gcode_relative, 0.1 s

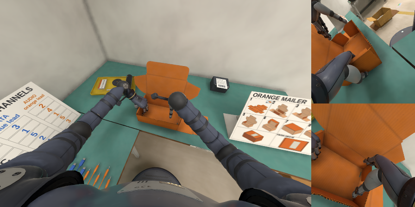R 498 -68 122, 0 0 -100, 97 -23 0, 96, tips 15 -12 123, 21 104 125, 4 107 125, -13 107 122, -27 101 104. L 524 135 19, 0 0 -100, 23 97 0, 3, tips 16 -36 123, 23 -54 125, 4 -54 124, -12 -54 121, -28 -54 109. Base. Head 5 52. Camera 125 6 631, 62 5 -78, 8 -100 0

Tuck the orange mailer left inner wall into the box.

T1 G91 G1 X-4.6 Y8.1 Z1.1 A0.0 B-0.2 C0.7 S96.0
T1 M100 (index) 0.1 -1.0 0.2
T2 G91 G1 X0.0 Y0.0 Z0.0 A0.0 B0.0 C0.0 S0.0
